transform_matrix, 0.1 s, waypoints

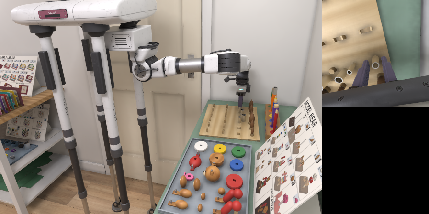R 646 333 37, 0 1 -100, 1 100 1, 29. Base. Camera 685 -1002 615, -33 85 -41, 94 33 -6
matrix: -1.000 0.013 -0.003 0.646 0.013 1.000 0.010 0.333 0.003 0.009 -1.000 0.037; gripper: 0.029
base: 0.000 0.000 0.000

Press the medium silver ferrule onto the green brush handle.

matrix: -1.000 0.002 0.009 0.646 0.002 1.000 0.011 0.333 -0.008 0.011 -1.000 0.036; gripper: 0.000
